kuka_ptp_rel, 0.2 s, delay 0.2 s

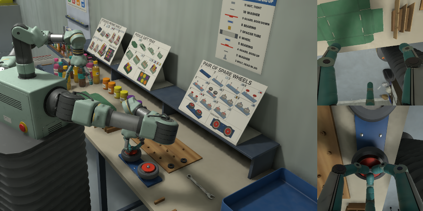R joints 68 68 -85 138 -139 103 88, 317 -296 54, -1 1 -100, -64 77 1, 7, tips 0 -11 132, 10 6 132, -10 6 133. L joints 107 40 -95 104 -113 114 -64, 478 192 250, 0 0 -100, 0 -100 0, 142, tips 0 82 147, 71 -41 147, -71 -41 147. Torso joints 412. Base. Camera -640 -1026 923, 76 46 -46, 54 -84 4

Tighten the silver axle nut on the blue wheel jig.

R: PTP_REL {A1 -0.34, A2 0.04, A3 0.47, A4 -0.16, A5 0.28, A6 0.02, A7 1.59}
R: GRIP(19.8)
R: SET_index({index_x 0.6, index_y -1.3, index_z -0.8})
